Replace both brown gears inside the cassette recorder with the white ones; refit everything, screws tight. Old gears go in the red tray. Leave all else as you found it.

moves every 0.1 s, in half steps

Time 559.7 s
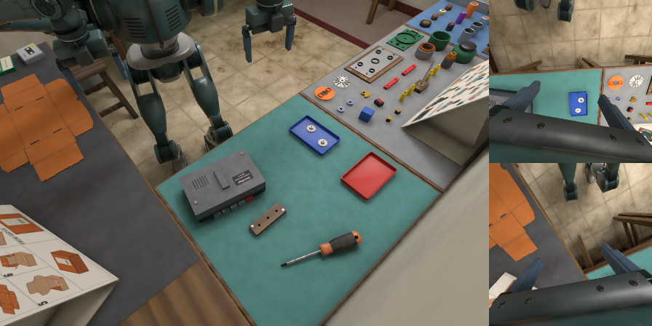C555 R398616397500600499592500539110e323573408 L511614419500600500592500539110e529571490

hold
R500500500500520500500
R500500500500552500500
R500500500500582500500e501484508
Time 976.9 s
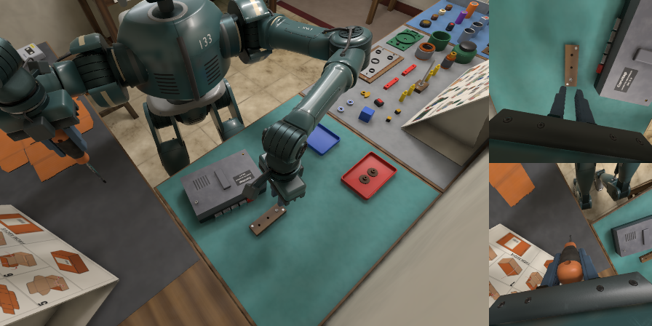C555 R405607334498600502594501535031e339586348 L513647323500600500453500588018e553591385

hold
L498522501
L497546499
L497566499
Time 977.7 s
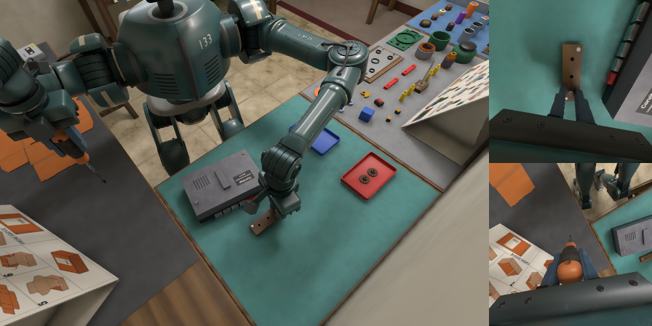C555 R405607334498600502594501535031e339586348 L512663322500600500453500588018e553599384

hold
L500500500
L500500500500500500482
hold
hold
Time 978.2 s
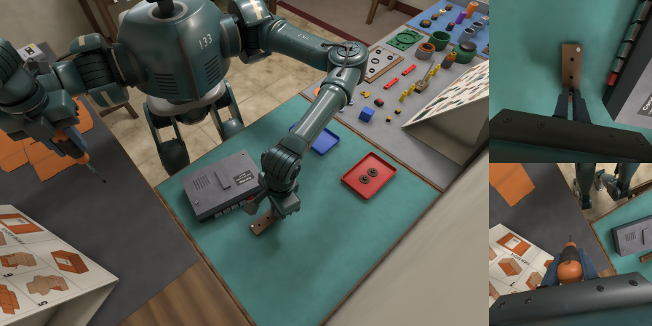C555 R405607334498600502594501535031e339586348 L512664322500600500453500588008e553599384

hold
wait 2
L500480500
L501456502
L499430503
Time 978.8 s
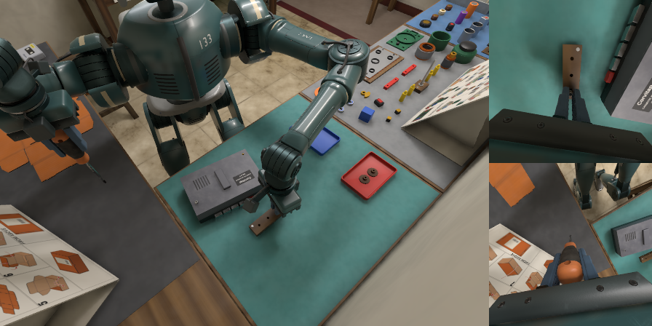C555 R405607334498600502594501535031e339586348 L512659323500600500453500588008e553597384

L497422508
L489432521
L477454541
L464476567e518476525
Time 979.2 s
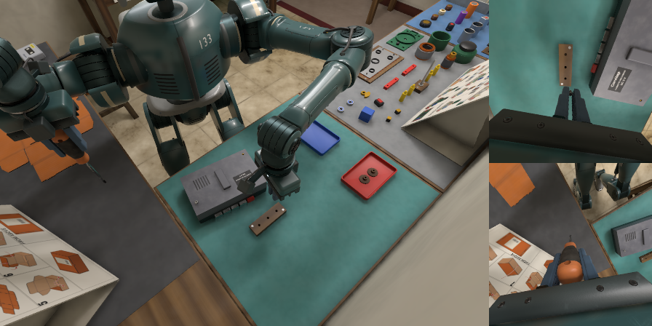C555 R405607334498600502594501535031e339586348 L510646327500600500453500588008e554591387

L454490588e521480528
L448498599e518484525
L446502600e514488520
L447500597e507488512
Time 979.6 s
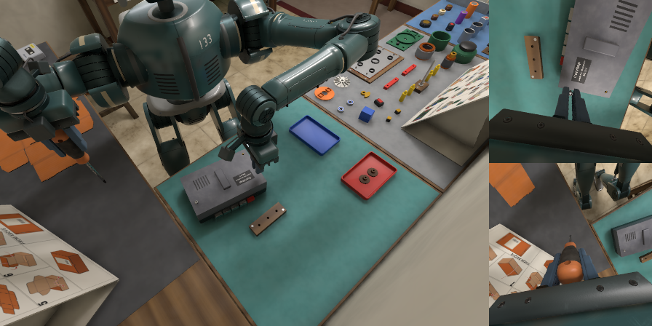C555 R405607334498600502594501535031e339586348 L499645346500600500453500588008e558587392

L451500591e505490509
L463506570e501492504
L477514545
L488524520
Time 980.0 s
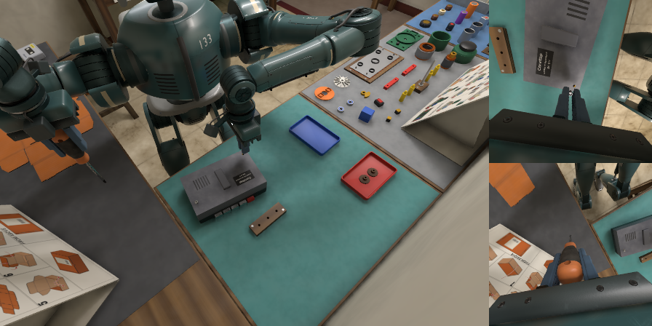C555 R405607334498600502594501535031e339586348 L491646361500600500453500588008e558585393

L496530506
L499522503
L500508500
hold
